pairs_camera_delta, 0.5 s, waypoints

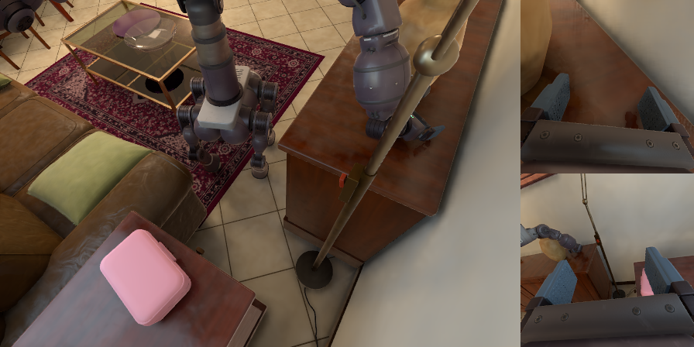R -584 -238 409, 91 32 -27, -40 84 -36, 94. L 484 -161 755, 89 -22 40, 40 79 -47, 94. Camera 892, -8 -50 -86

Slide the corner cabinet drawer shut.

R: position x=+0 y=+1 z=+1 rotation rx=+0.1 ry=+0.0 rz=+0.0 | L: position x=-1 y=-8 z=+6
